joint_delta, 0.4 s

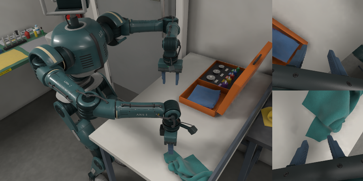R joints 81 11 -91 49 85 -83 13, 601 -99 74, 0 0 -100, 42 -91 0, 48. L joints 84 43 -79 107 88 -98 -5, 440 170 180, 0 1 -100, -93 -36 0, 52. Torso joints 373. Base. Camera 912 -644 879, -51 59 -62, 80 60 -9

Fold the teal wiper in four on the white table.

R496494500491498503469503 B500500500
